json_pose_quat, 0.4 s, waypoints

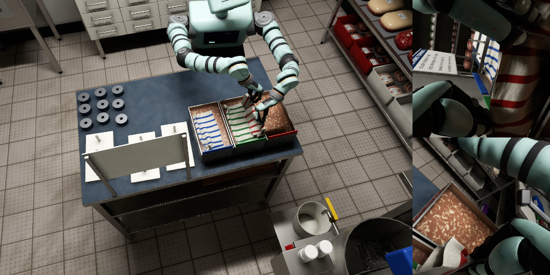R 640 87 1000, 17 -10 -98, 13 99 -8, 0, tips 11 33 106, 19 42 106, 3 42 105. L 764 108 1001, 53 1 -85, -17 98 -10, 0, tips 11 -36 105, 20 -42 106, 4 -42 106. Base. Camera 1436 -189 2075, -50 4 -87, 8 100 0
{"right": {"position": [0.640, 0.087, 1.000], "rotation": [0.090, 0.063, 0.993, -0.044], "gripper": 0.000, "thumb": [0.011, 0.033, 0.106], "index": [0.019, 0.042, 0.106], "middle": [0.003, 0.042, 0.105]}, "left": {"position": [0.764, 0.108, 1.001], "rotation": [0.274, -0.096, 0.957, -0.023], "gripper": 0.000, "thumb": [0.011, -0.036, 0.105], "index": [0.020, -0.042, 0.106], "middle": [0.004, -0.042, 0.106]}, "base": [0.000, 0.000, 0.000]}

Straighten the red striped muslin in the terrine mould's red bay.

{"right": {"position": [0.626, 0.166, 0.961], "rotation": [0.092, 0.094, 0.990, -0.044], "thumb": [0.015, 0.058, 0.096], "index": [0.016, 0.027, 0.099], "middle": [0.004, 0.034, 0.101]}, "left": {"position": [0.751, 0.184, 0.961], "rotation": [0.236, -0.101, 0.964, -0.063], "thumb": [0.015, -0.059, 0.096], "index": [0.016, -0.029, 0.099], "middle": [0.004, -0.035, 0.102]}}
